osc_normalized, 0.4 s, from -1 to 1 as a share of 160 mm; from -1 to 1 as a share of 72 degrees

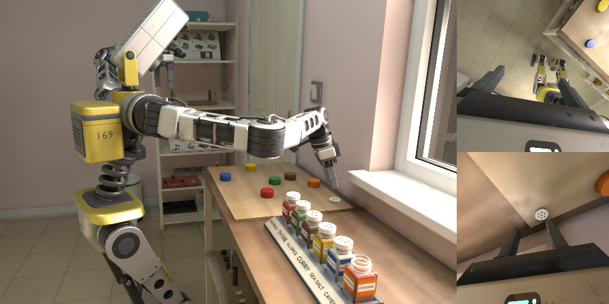R 509 -433 91, 23 -18 -96, 63 78 1, 53. L 280 259 360, 0 0 -100, 0 -100 0, 110. Base. Camera -340 -1083 452, 56 79 -25, 82 -58 0

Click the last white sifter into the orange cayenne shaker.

[0.107, 0.097, -0.098, -0.006, -0.007, -0.081, 0.03, 0.000, 0.000, 0.000, 0.000, 0.000, 0.000, -1.00, 0.000, 0.000, 0.000]
